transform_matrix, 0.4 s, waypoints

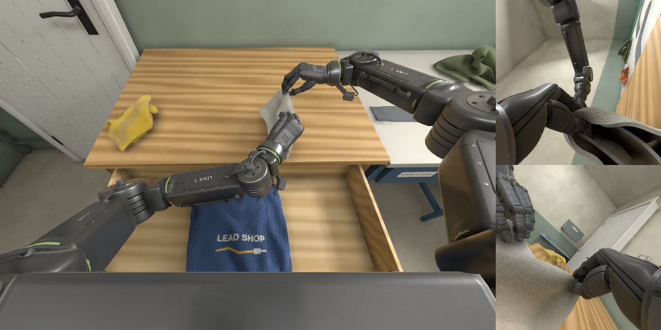R 622 -120 268, 6 64 -77, 7 76 64, 3, tips 12 31 105, 18 46 107, 4 47 106, -11 39 102, -23 40 92. L 496 -113 259, 89 -13 -43, -24 68 -69, 2, tips 13 -29 105, 17 -45 106, 2 -43 107, -11 -39 103, -23 -40 92. Base. Head 0 57. Camera 124 -1 637, 54 0 -84, 0 -100 0
right matrix: -0.996 0.065 0.056 0.622 0.086 0.765 0.639 -0.120 -0.001 0.641 -0.767 0.268; gripper: 0.003; thumb: 0.012 0.031 0.105; index: 0.018 0.046 0.107; middle: 0.004 0.047 0.106; ring: -0.011 0.039 0.102; little: -0.023 0.040 0.092
left matrix: -0.385 -0.239 0.891 0.496 -0.720 0.683 -0.128 -0.113 -0.578 -0.690 -0.435 0.259; gripper: 0.002; thumb: 0.013 -0.029 0.105; index: 0.017 -0.045 0.106; middle: 0.002 -0.043 0.107; ring: -0.011 -0.039 0.103; little: -0.023 -0.040 0.092
base: 0.000 0.000 0.000
head: 0.000 1.001

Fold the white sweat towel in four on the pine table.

right matrix: -0.991 0.105 0.084 0.637 0.134 0.795 0.591 -0.122 -0.005 0.597 -0.802 0.278; gripper: 0.000; thumb: 0.013 0.045 0.100; index: 0.017 0.035 0.102; middle: 0.003 0.042 0.104
left matrix: -0.386 -0.239 0.891 0.515 -0.720 0.682 -0.128 -0.116 -0.577 -0.691 -0.435 0.248; gripper: 0.000; thumb: 0.014 -0.046 0.100; index: 0.017 -0.034 0.102; middle: 0.003 -0.036 0.104; ring: -0.011 -0.038 0.102
